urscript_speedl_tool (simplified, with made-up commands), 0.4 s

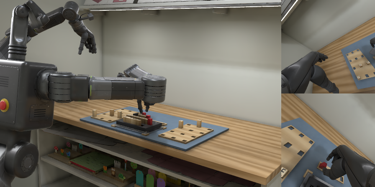R 26 399 1604, 0 100 0, 64 0 77, 15, tips 15 26 124, 15 68 126, 7 43 74, -10 40 66, -21 40 59. L -266 121 1676, 0 100 0, -47 0 -88, 96, tips 15 12 123, 21 -106 124, 4 -106 125, -13 -107 122, -28 -104 102. Base. Camera 466, 0 19 98, 100 -2 0

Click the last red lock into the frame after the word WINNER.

right: speedl(in_tool([0.000, 0.002, 0.029, 0.00, 0.00, 0.00]), a=5)
right: rq_move(252)
right: set_thumb([0.000, 0.019, -0.001])
right: set_index([0.003, -0.018, 0.000])
right: set_middle([0.000, 0.000, 0.000])
right: set_ring([0.000, 0.000, 0.000])
right: set_little([0.000, 0.000, 0.000])
left: speedl(in_tool([0.000, 0.000, 0.000, 0.00, 0.00, 0.00]), a=5)
left: rq_move(0)
left: set_thumb([0.000, 0.000, 0.000])
left: set_index([0.000, 0.000, 0.000])
left: set_middle([0.000, 0.000, 0.000])
left: set_ring([0.000, 0.000, 0.000])
left: set_little([0.000, 0.000, 0.000])
set_base([0.000, 0.000, 0.000])
